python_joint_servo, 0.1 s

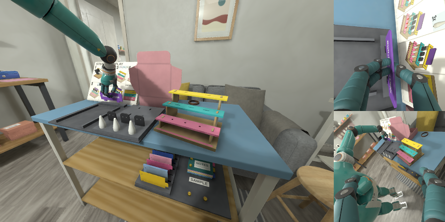R joints 71 62 -13 111 125 -82 97, 382 -94 412, -8 83 -55, 88 -20 -43, 126, tips 0 -75 146, 12 74 147, -12 74 147. L joints 88 98 -115 74 -96 50 28, 378 759 78, 3 48 -87, 90 36 23, 0, tips 0 12 146, 12 -4 143, -12 -3 143. Torso joints 466. Base. Head 46 23. Camera 172 66 251, 64 66 -40, 72 -70 0
right.servo_j([1.232, 1.076, -0.227, 1.938, 2.176, -1.431, 1.689])
right.gripper.move(0.126)
right.move_thumb(0.000, -0.075, 0.146)
right.move_index(0.012, 0.074, 0.147)
right.move_middle(-0.012, 0.074, 0.147)
left.servo_j([1.542, 1.712, -2.010, 1.288, -1.667, 0.878, 0.496])
left.gripper.move(0.000)
left.move_thumb(0.000, 0.012, 0.146)
left.move_index(0.012, -0.004, 0.143)
left.move_middle(-0.012, -0.003, 0.143)
torso.move(0.466)
base.move(0.000, 0.000, 0.000)
head.move(0.800, 0.409)

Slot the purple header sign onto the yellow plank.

right.servo_j([1.232, 1.077, -0.227, 1.938, 2.176, -1.431, 1.688])
left.servo_j([1.618, 1.762, -1.968, 1.361, -1.720, 0.991, 0.501])
left.move_thumb(0.000, -0.005, 0.139)
left.move_index(0.012, 0.010, 0.136)
left.move_middle(-0.012, 0.009, 0.136)
